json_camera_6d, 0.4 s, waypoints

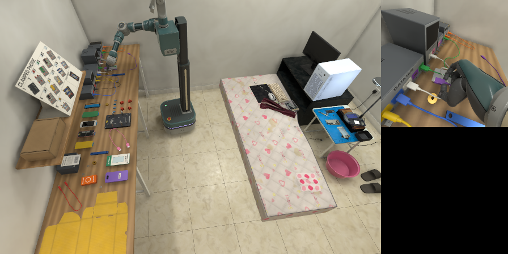R -813 -573 2015, -42 54 73, -14 -83 54, 4, tips 18 33 107, 19 59 108, 6 45 63, -10 42 56, -22 42 51. Base. Camera 1305, -1 -60 -80
{"arm": {"position": [-0.813, -0.573, 2.015], "rotation": [-0.896, -0.127, -0.425, -0.137, -0.831, 0.539], "gripper": 0.004, "thumb": [0.018, 0.033, 0.107], "index": [0.019, 0.059, 0.108], "middle": [0.006, 0.045, 0.063], "ring": [-0.010, 0.042, 0.056], "little": [-0.022, 0.042, 0.051]}, "base": [0.000, 0.000, 0.000]}

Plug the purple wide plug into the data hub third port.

{"arm": {"position": [-0.837, -0.561, 2.029], "rotation": [-0.879, -0.156, -0.450, -0.126, -0.835, 0.535], "gripper": 0.000, "thumb": [0.020, 0.049, 0.098], "index": [0.021, 0.045, 0.100], "middle": [0.006, 0.045, 0.062], "ring": [-0.010, 0.042, 0.057], "little": [-0.021, 0.041, 0.052]}, "base": [0.000, -0.001, 0.000]}
